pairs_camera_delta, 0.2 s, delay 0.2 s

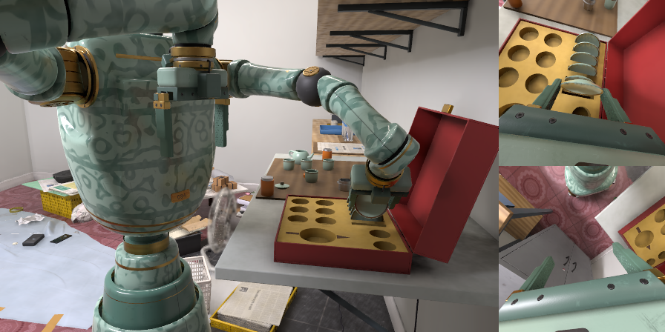R -89 -36 599, -1 97 23, 63 -17 76, 110. L 276 81 816, 12 53 84, 98 4 -17, 74. Base. Camera 362, 1 -97 -23

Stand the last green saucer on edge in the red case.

R: position x=+0 y=+0 z=+0 | L: position x=-1 y=+17 z=+5 rotation rx=+0.5 ry=+1.0 rz=+0.3 grip=-11 | base forward=+0 left=+0 turn_left=+0.0
